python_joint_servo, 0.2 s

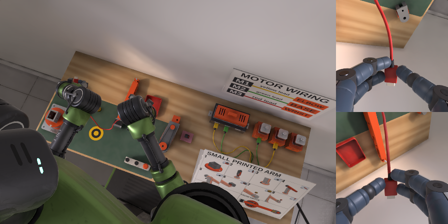R joints -52 -6 120 -19 -110 -32, 364 94 295, 36 51 -78, 1 83 55, 10, tips 0 -17 144, 12 7 146, -12 12 146. L joints -6 -31 132 -61 -94 -65, 333 349 296, 42 36 -83, -33 92 23, 10, tips 0 14 145, 12 -10 146, -12 -16 146. Torso joints 816. Base. Camera 117 -157 1285, 25 12 -96, 41 -91 -1
right.servo_j([-0.905, -0.097, 2.094, -0.328, -1.922, -0.561])
right.gripper.move(0.010)
right.move_thumb(0.000, -0.017, 0.144)
right.move_index(0.012, 0.007, 0.146)
right.move_middle(-0.012, 0.012, 0.146)
left.servo_j([-0.103, -0.546, 2.304, -1.068, -1.637, -1.127])
left.gripper.move(0.010)
left.move_thumb(0.000, 0.014, 0.145)
left.move_index(0.012, -0.010, 0.146)
left.move_middle(-0.012, -0.016, 0.146)
torso.move(0.816)
base.move(0.000, 0.000, 0.000)

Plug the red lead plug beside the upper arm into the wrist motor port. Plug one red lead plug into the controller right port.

right.servo_j([-0.864, -0.080, 2.073, -0.589, -1.848, -0.913])
right.gripper.move(0.000)
right.move_thumb(0.000, -0.007, 0.141)
right.move_index(0.012, 0.000, 0.143)
right.move_middle(-0.012, 0.004, 0.143)
left.servo_j([-0.098, -0.584, 2.372, -0.954, -1.631, -1.084])
left.gripper.move(0.000)
left.move_thumb(0.000, 0.004, 0.141)
left.move_index(0.012, -0.001, 0.143)
left.move_middle(-0.012, -0.007, 0.144)
